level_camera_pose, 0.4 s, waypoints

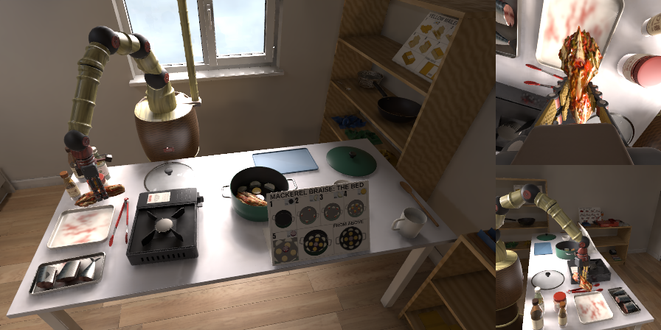R -651 864 868, -1 100 -1, -51 1 86, 34. Base. Camera 1022, 0 63 77, 100 1 0
R337716467499600499449501586034 B500500500

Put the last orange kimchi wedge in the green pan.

R378712475500600499417501555031
